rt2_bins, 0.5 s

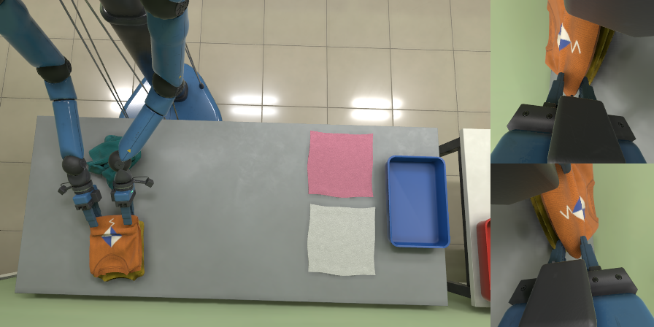R 596 -117 74, 83 21 -52, 53 -2 84, 32. L 583 2 73, 85 6 -53, -52 -6 -85, 32. Base. Camera 603 416 1452, -17 0 -99, -4 100 1

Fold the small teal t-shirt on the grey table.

0 126 128 131 128 128 128 169 126 128 131 128 128 128 169 128 128 128
